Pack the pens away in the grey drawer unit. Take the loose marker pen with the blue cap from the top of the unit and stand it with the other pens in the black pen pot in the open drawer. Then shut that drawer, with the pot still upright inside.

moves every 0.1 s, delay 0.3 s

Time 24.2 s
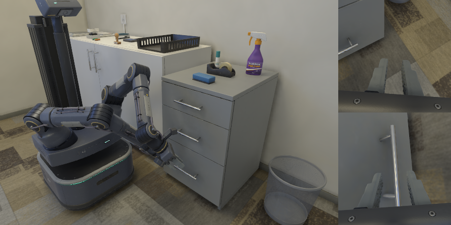C526 R509701494571570502444559442036e425605460 L514661446564576509518497402020e463571504

R492490497
hold
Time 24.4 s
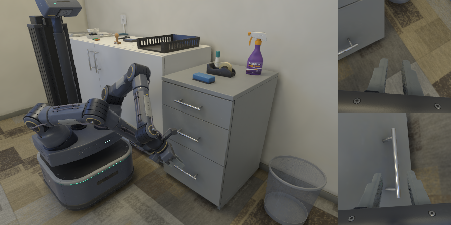C526 R504695493571570502444559442036e422598456 L514661446564576509518497402020e463571504

R500499500
hold
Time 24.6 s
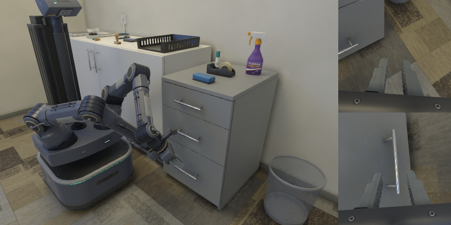C526 R501691492571570502444559442036e420593454 L514661446564576509518497402020e463571504

hold
hold
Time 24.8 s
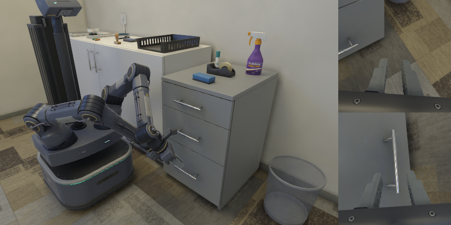C526 R501691492571570502444559442036e420593454 L514661446564576509518497402020e463571504

hold
hold
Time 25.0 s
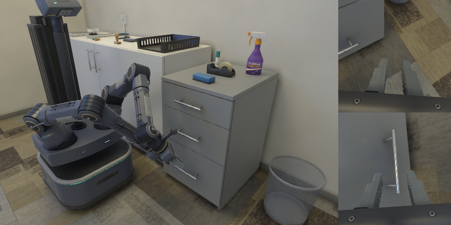C526 R501691492571570502444559442036e420592454 L514661446564576509518497402020e463571504

hold
hold
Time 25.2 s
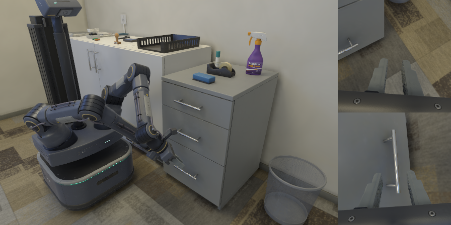C526 R501691492571570502444559442036e420592454 L514661446564576509518497402020e463571504

hold
hold
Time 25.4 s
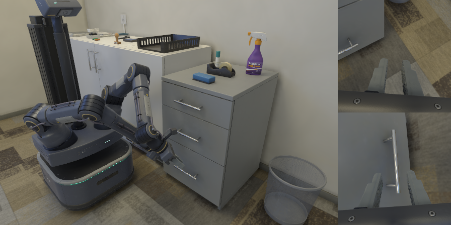C526 R501691492571570502444559442036e420592454 L514661446564576509518497402020e463571504

done
